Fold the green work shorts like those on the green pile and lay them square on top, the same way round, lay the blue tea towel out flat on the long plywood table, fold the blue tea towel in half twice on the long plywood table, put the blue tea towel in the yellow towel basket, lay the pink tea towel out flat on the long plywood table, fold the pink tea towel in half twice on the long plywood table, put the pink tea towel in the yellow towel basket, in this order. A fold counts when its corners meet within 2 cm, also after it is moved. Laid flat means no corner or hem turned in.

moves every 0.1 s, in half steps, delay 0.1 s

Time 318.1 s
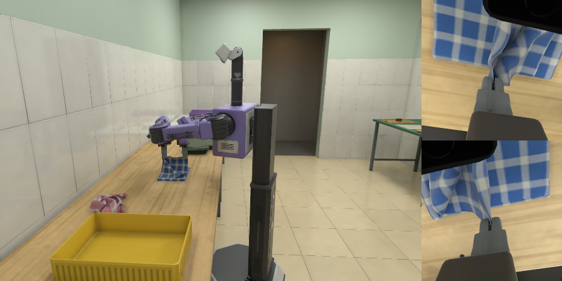C513 R458625656500600500507500600002e503572727 L425625658500600499493499400002e436567575

R506574574e562542531 L505574576
R506568570 L506570570
R505562564 L505562564
R506548550 L504548549
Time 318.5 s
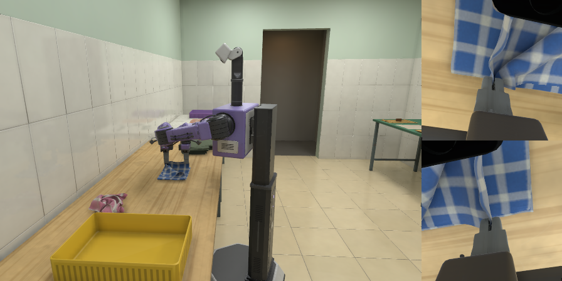C513 R459637668500600500507500600002e513579732 L426637670500600499493499400002e442573589

R504534535 L502534535
R501518520 L501520520
hold
hold
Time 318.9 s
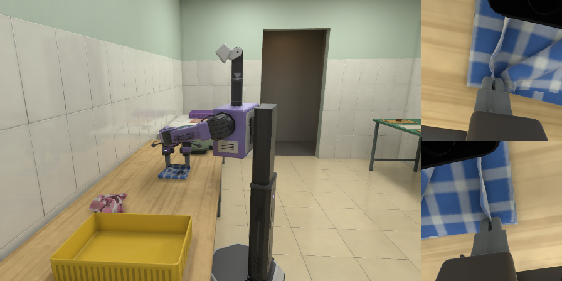C513 R459643674500600500507500600002e518581734 L427643677500600500493500400002e447575596

R500502500
hold
hold
R502504502 L500500502
R501506504500500502500 L499502506
